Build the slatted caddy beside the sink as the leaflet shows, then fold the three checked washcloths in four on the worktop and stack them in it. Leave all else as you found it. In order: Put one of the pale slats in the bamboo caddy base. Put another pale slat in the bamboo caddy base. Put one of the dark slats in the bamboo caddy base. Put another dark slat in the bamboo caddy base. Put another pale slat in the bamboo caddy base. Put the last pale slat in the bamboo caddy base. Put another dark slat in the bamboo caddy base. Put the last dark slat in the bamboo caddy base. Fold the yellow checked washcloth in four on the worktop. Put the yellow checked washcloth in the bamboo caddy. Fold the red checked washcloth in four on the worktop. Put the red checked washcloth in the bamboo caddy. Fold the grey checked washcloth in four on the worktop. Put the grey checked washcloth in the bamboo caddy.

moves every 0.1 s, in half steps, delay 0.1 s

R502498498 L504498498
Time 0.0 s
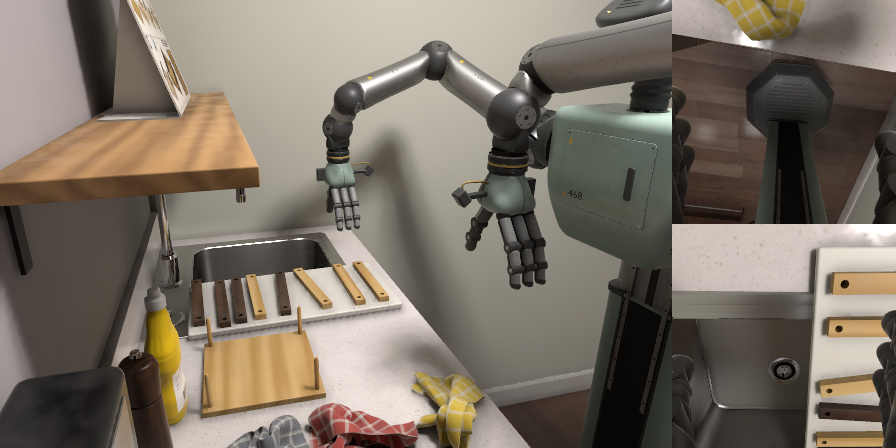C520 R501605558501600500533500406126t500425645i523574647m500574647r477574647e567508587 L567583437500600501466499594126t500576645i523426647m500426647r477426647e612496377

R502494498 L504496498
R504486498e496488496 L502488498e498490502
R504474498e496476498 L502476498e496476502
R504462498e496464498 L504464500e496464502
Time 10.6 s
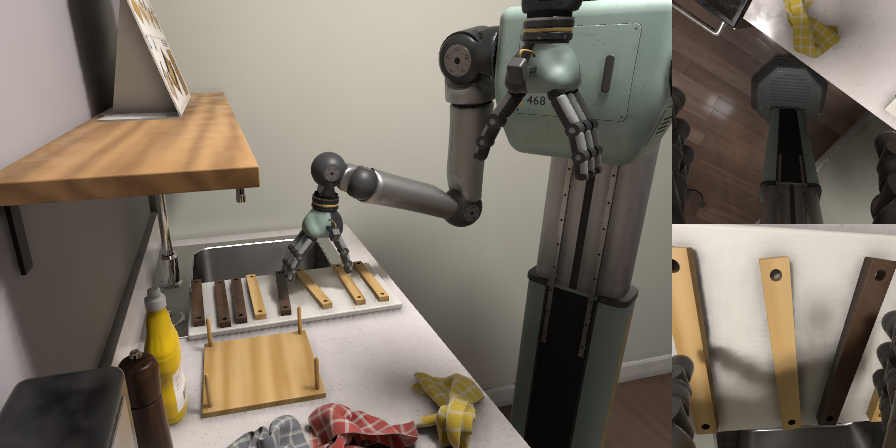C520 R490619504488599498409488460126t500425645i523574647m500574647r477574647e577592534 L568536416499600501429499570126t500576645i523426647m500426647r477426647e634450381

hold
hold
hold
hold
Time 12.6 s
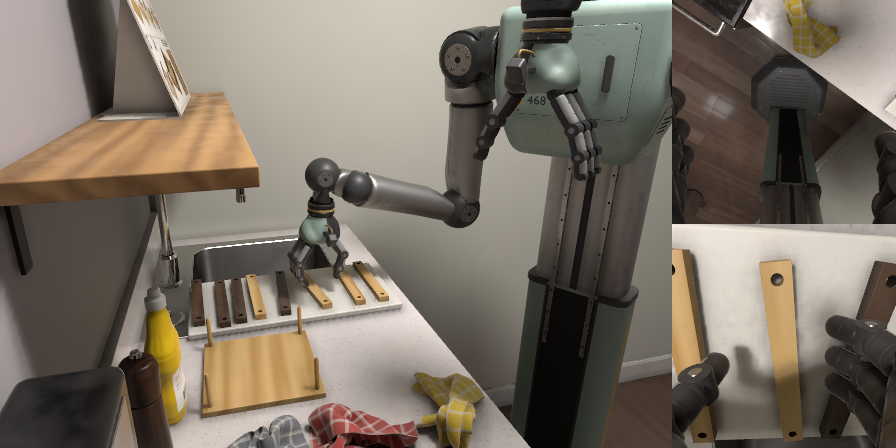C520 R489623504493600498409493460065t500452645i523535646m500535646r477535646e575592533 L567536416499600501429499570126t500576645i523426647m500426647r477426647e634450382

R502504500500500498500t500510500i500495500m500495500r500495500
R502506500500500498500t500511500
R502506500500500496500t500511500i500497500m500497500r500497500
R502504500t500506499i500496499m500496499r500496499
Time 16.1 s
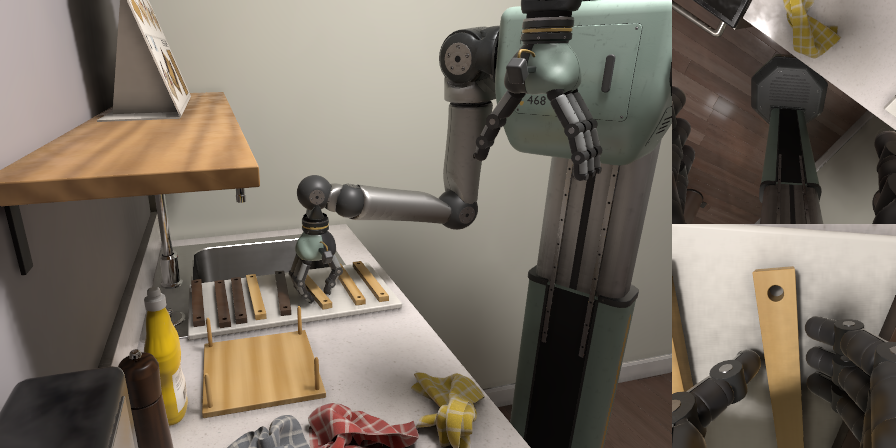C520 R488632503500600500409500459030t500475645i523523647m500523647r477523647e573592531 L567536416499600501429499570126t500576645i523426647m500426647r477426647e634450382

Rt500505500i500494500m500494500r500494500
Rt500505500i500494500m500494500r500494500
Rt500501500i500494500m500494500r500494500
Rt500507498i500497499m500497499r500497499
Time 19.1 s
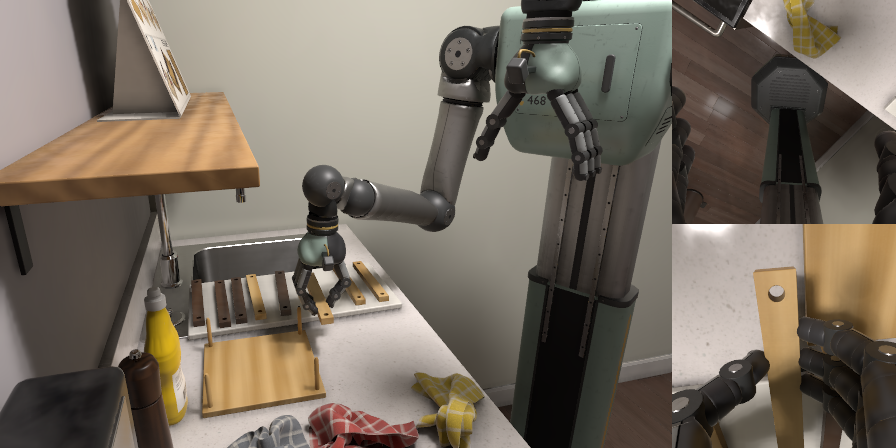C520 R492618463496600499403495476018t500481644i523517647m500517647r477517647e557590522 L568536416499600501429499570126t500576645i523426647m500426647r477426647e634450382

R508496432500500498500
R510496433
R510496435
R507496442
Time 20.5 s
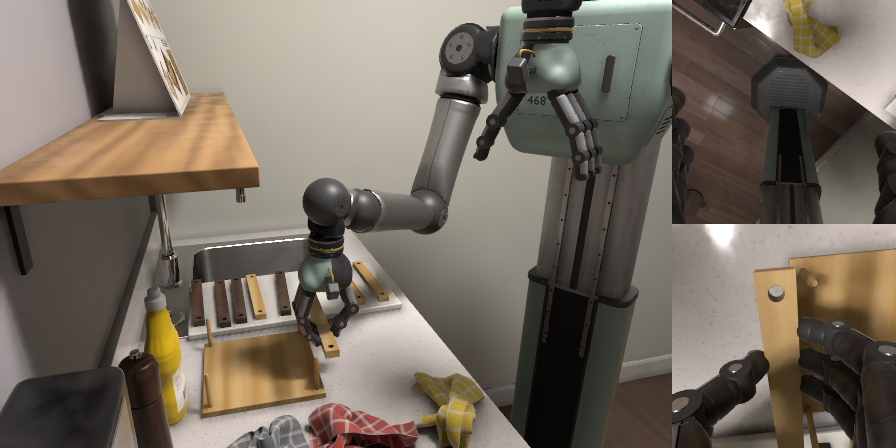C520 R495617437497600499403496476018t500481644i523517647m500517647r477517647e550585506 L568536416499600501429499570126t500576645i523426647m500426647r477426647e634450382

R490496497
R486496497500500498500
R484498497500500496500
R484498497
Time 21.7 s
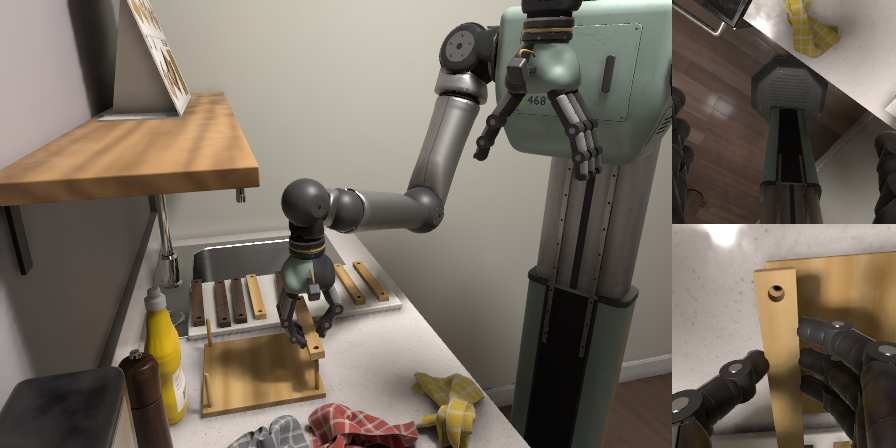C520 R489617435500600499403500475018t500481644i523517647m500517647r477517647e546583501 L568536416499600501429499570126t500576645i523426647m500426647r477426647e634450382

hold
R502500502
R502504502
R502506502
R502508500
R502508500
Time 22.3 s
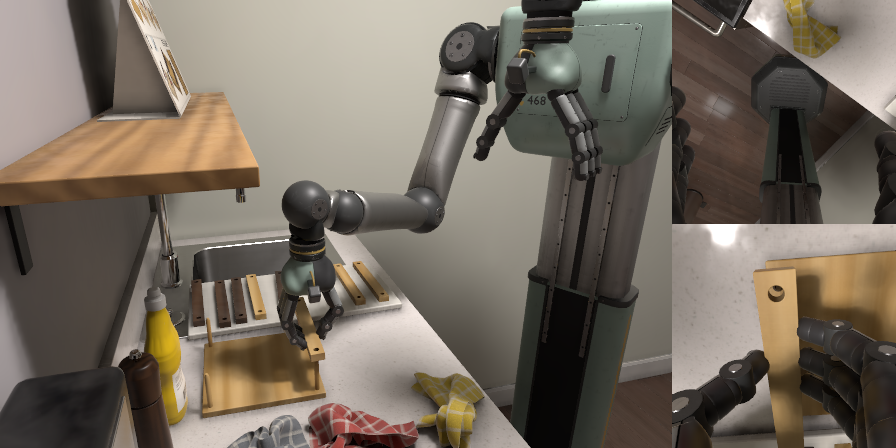C520 R489618435500600499403500475018t500481644i523517647m500517647r477517647e547583501 L568536416499600501429499570126t500576645i523426647m500426647r477426647e634450382

R502510502
R502510502
R502508502
R502508500
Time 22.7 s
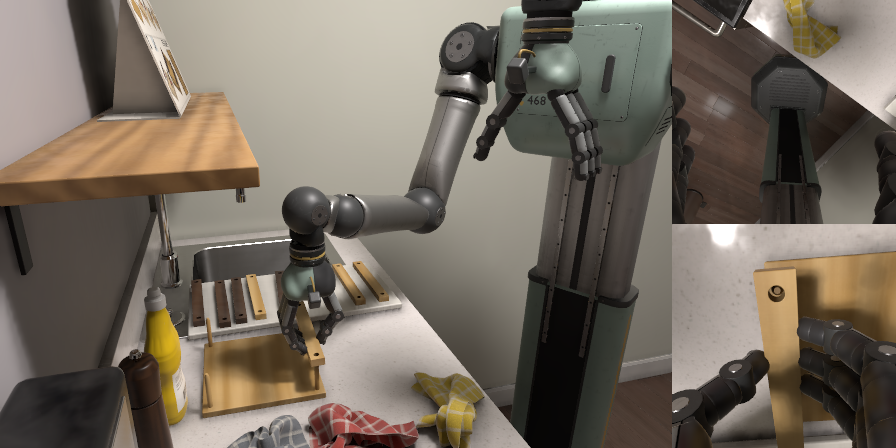C520 R489620435500600499403500475018t500481644i523517647m500517647r477517647e547583501 L568536416499600501429499570126t500576645i523426647m500426647r477426647e634450382

R502508500
R504506502
R504504502
R502502502
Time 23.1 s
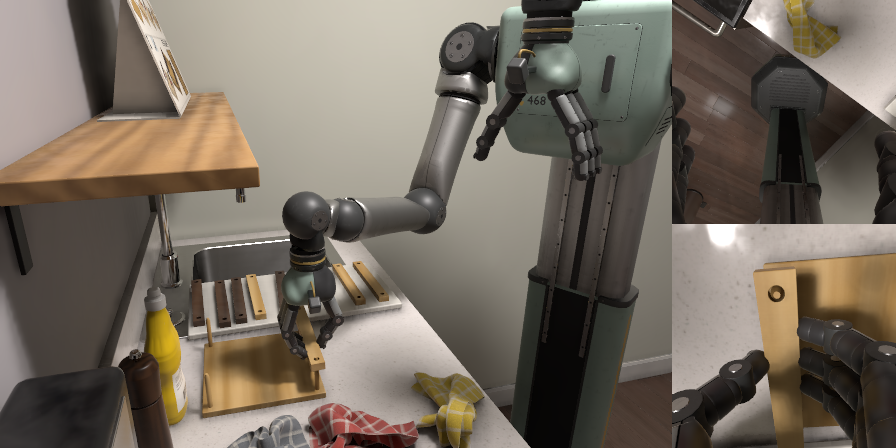C520 R489622435500600499403500475018t500481644i523517647m500517647r477517647e548583502 L568536416499600501429499570126t500576645i523426647m500426647r477426647e634450382

hold
hold
hold
R502500502
R502504502
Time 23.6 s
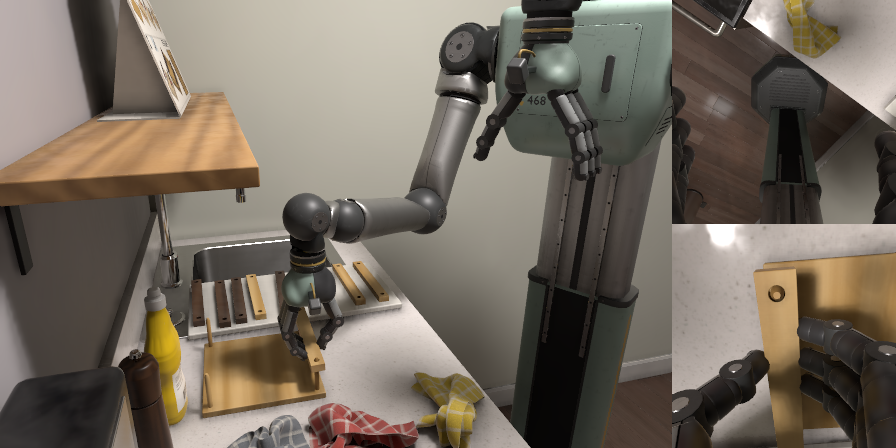C520 R489623435500600499403500475018t500481644i523517647m500517647r477517647e548583502 L568536416499600501429499570126t500576645i523426647m500426647r477426647e634450382

R502508502
R502510500502500500500
R502512500
R502512500
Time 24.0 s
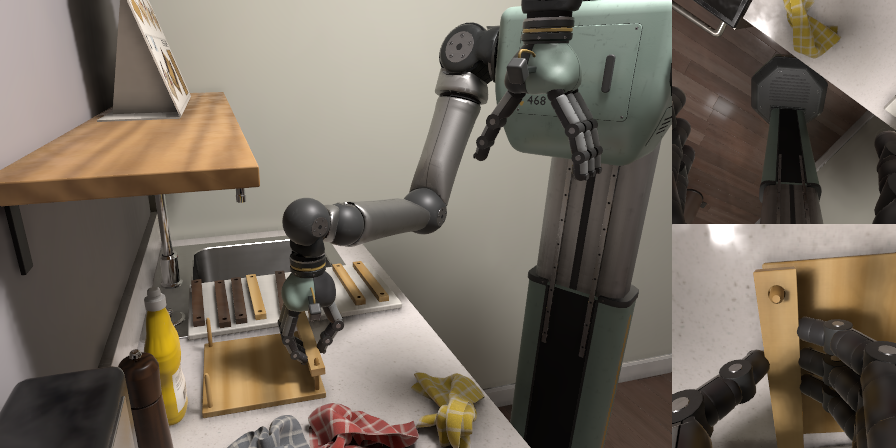C520 R489625435500600500403500475018t500481644i523517647m500517647r477517647e548584502 L568536416499600501429499570126t500576645i523426647m500426647r477426647e634450382

R504514502
R502516502
R502516502
R502514500
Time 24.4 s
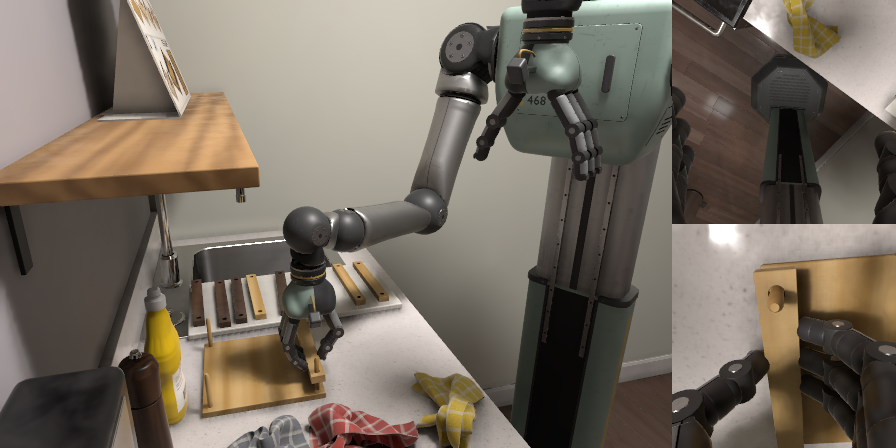C520 R489629435500600500403500475018t500481644i523517647m500517647r477517647e548584502 L568536416499600501429499570126t500576645i523426647m500426647r477426647e634450382

R502512500
R502512502
R502508502
hold
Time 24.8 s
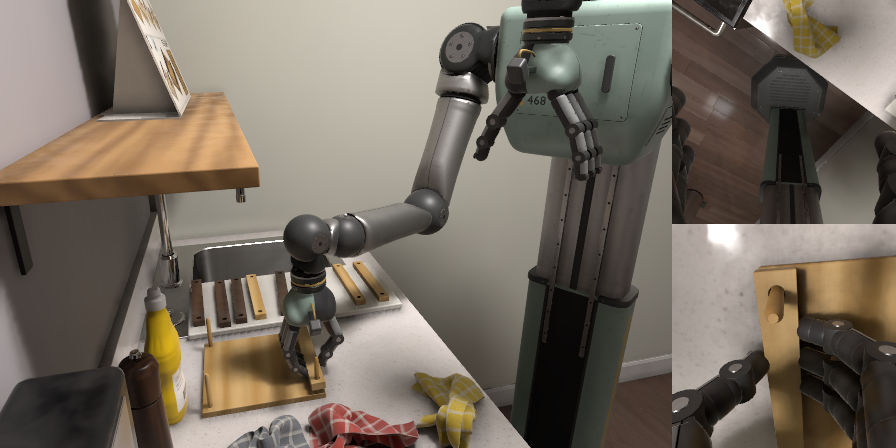C520 R489632435500600500403500475018t500481644i523517647m500517647r477517647e549584502 L568536416499600501429499570126t500576645i523426647m500426647r477426647e634450382

R502500500
hold
hold
hold
hold
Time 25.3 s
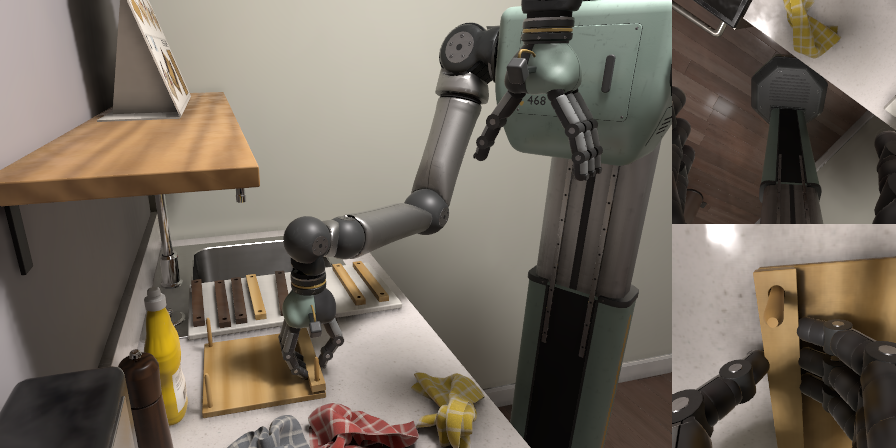C520 R489633435500600500403500475018t500481644i523517647m500517647r477517647e549584502 L568536416499600501429499570126t500576645i523426647m500426647r477426647e634450382

R502500502
R502502502i500483493m500483493r500483493
R502502502
R502502502
hold
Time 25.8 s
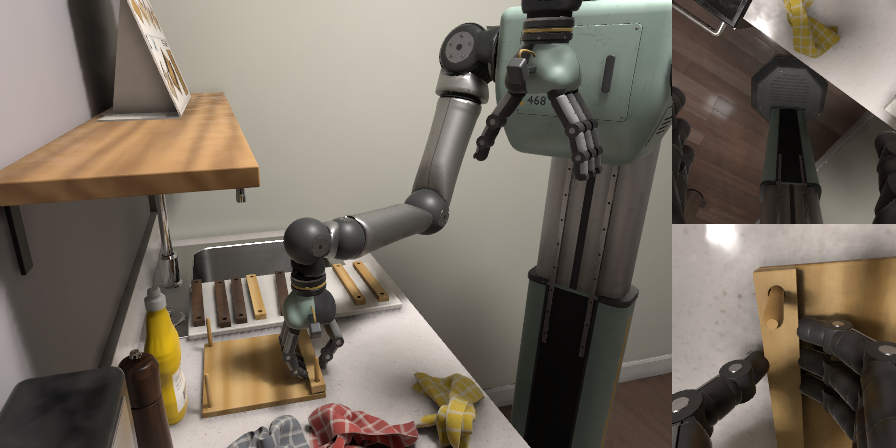C520 R489633435500600500403500475018t500481644i523517647m500516647r477516647e549584502 L568536416499600501429499570126t500576645i523426647m500426647r477426647e634450382

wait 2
R502500500
R502502500
hold
R502502502
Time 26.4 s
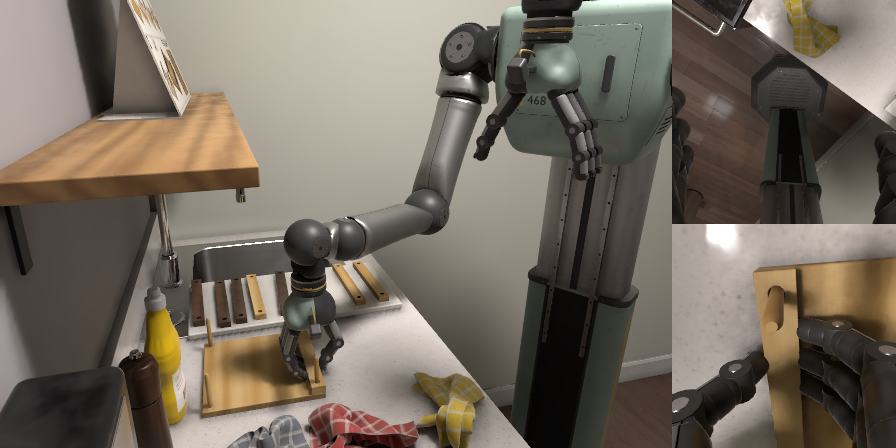C520 R489634435500600500403500475018t500481644i523516646m500516646r477516646e549584502 L568536416499600501429499570126t500576645i523426647m500426647r477426647e634450382

hold
hold
R502504502
R502506502
R502508502
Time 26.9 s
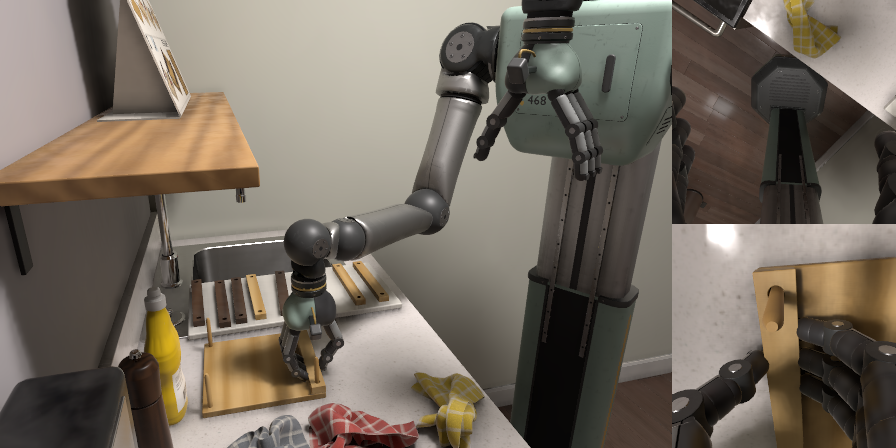C520 R489634435500600500403500475018t500481645i523516646m500516646r477516646e549584502 L568536416499600501429499570126t500576645i523426647m500426647r477426647e634450382

R502510502
R502510502500500498500
hold
hold
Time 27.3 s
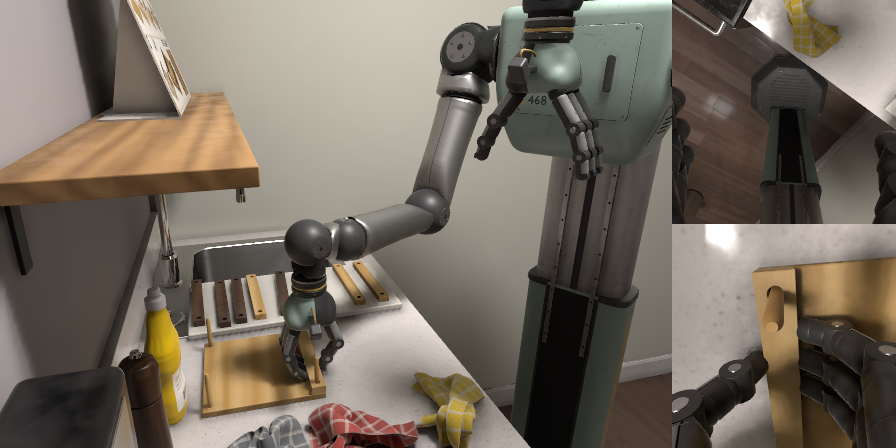C520 R489634435500600500403500475017t500481645i523516646m500516646r477516646e549584502 L568536416499600501429499570126t500576645i523426647m500426647r477426647e634450382

R502506502
R504502502
R502500502
R502496502
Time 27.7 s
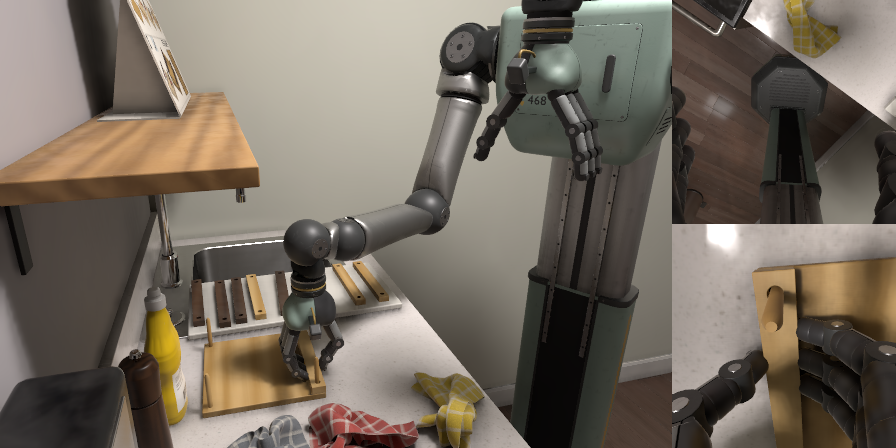C520 R489634435500600500403500475018t500480645i523516646m500516646r477516646e549584502 L568537416499600501429499570126t500576645i523426647m500426647r477426647e633450382

R504492502
R504490502
hold
hold
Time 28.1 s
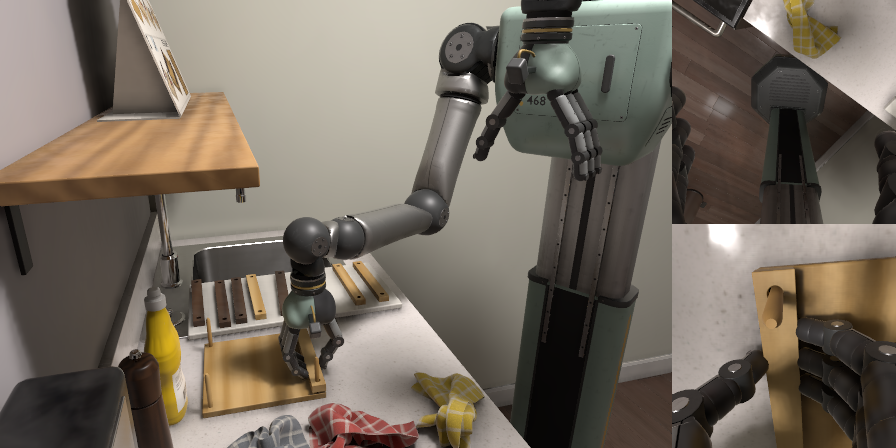C520 R489633435500600500403500475018t500480645i523516646m500516646r477516646e549584502 L567537416499600501429499570126t500576645i523426647m500426647r477426647e634450382

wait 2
R502500500
R502502500
R502504502
hold
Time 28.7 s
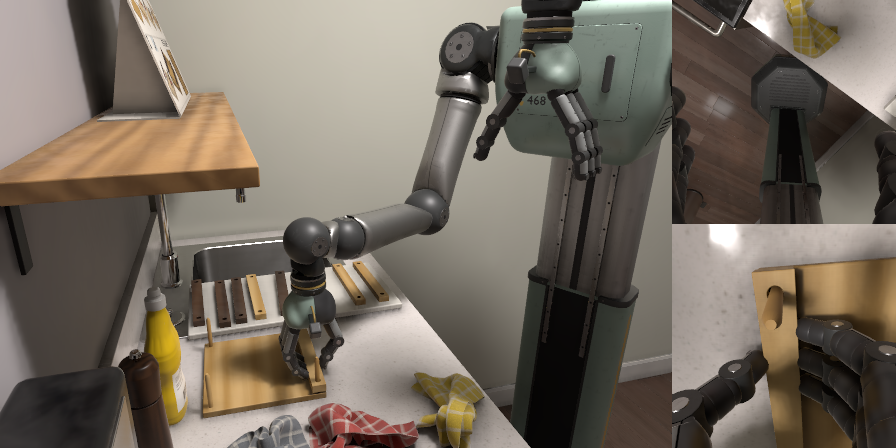C520 R489633435500600500403500475018t500480645i523516646m500516646r477516646e549584502 L568536416499600501429499570126t500576645i523426647m500426647r477426647e634450382

hold
hold
Rt500514495i500492497m500492497r500492497
Rt500501500i500499500m500499500r500499500
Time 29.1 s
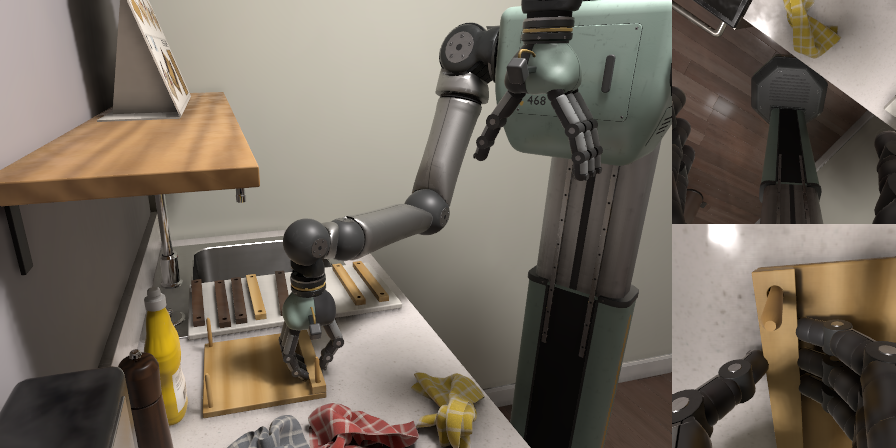C520 R489634435500600500403500475018t500480645i523516646m500516646r477516646e549584502 L568536416499600501429499570126t500576645i523426647m500426647r477426647e634450382

Rt500499500i500501500m500501500r500501500
hold
Rt500500499i500501500m500501500r500501500
Rt500500499
Rt500496500i500505500m500505500r500505500
Rt500492500i500508500m500508500r500508500
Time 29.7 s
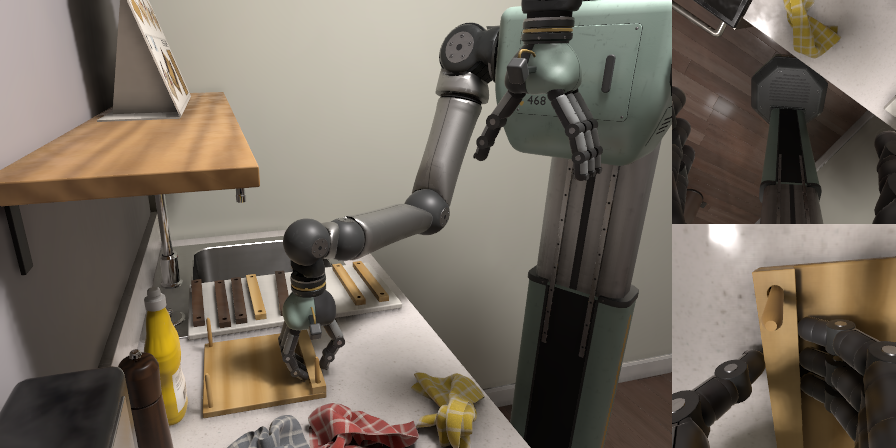C520 R489634435500600500403500475023t500478645i523519647m500518647r477518647e549584502 L568536416499600501429499570126t500576645i523426647m500426647r477426647e634450382

Rt500493500
Rt500497500i500504500m500504500r500504500
hold
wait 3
R502494500
